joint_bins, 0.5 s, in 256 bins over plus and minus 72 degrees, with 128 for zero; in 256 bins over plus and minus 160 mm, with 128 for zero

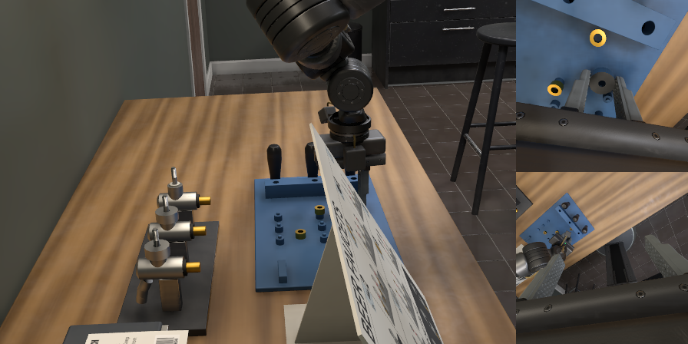R joints 150 -9 -131 96 -29 54 -158, 456 20 511, 0 0 -100, 0 -100 0, 110. L joints 61 39 -108 116 -65 -35 100, 332 250 23, 0 -1 -100, -88 -47 1, 32. Torso joints 903. Camera 67 1291 552, 35 -85 -40, -93 -36 -5

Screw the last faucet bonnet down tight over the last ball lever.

128 128 128 128 128 128 128 255 138 132 129 137 120 135 140 0 129
